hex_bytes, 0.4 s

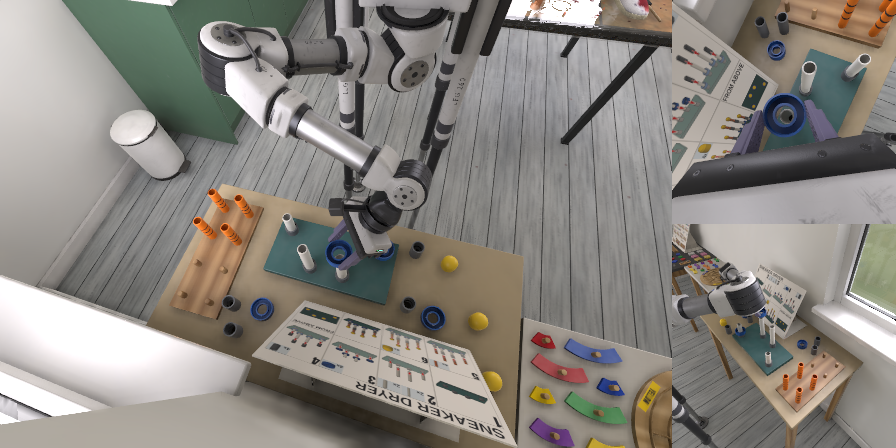R -27 608 228, -54 82 -19, -33 0 94, 56. Base. Camera 815, -5 90 43, 100 6 0

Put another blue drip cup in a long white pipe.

7868018B88008008009E1800800800
